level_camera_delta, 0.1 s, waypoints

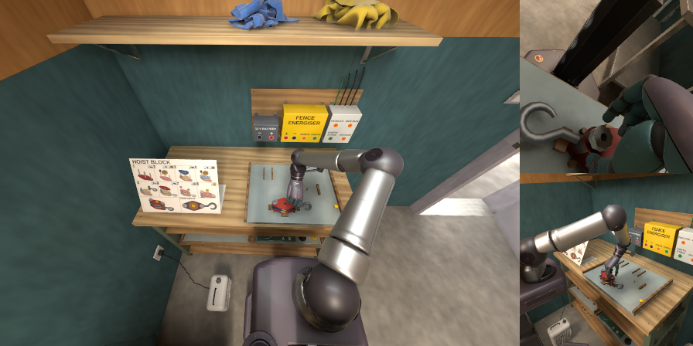R 183 777 440, 0 100 0, -11 0 -99, 24, tips 15 20 124, 15 75 125, 6 43 74, -10 40 66, -21 39 60. Base. Camera 866, 0 78 63, 100 0 0

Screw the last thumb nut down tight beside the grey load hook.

R499500501500500500501t500500500i500501500m500500499r500500499l501500499 B500500500
